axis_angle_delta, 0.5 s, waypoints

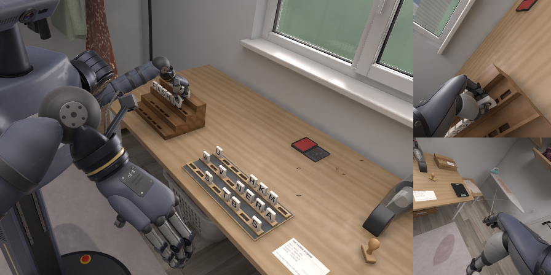R 513 -203 1225, 0 0 -100, 100 0 0, 96, tips 15 -12 123, 21 106 124, 4 106 125, -13 107 122, -28 104 102. L 126 733 915, -14 12 -98, -53 -85 -2, 7, tips 15 -36 124, 24 -58 126, 6 -59 125, -10 -43 56, -22 -42 51. Base. Camera 680 -490 1646, -26 78 -58, 93 36 8

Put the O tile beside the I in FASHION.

right position: 0.0 0.0 0.0
left position: 0.3 0.5 -0.6; rotation: -0.30 -0.93 0.22 6.4; gripper: 0.0; thumb: 0.2 -1.4 -0.4; index: -0.1 0.7 -0.2; middle: -0.1 0.5 -0.3; ring: 0.0 0.0 0.0; little: 0.0 0.0 0.0
base: 0.0 0.0 0.0
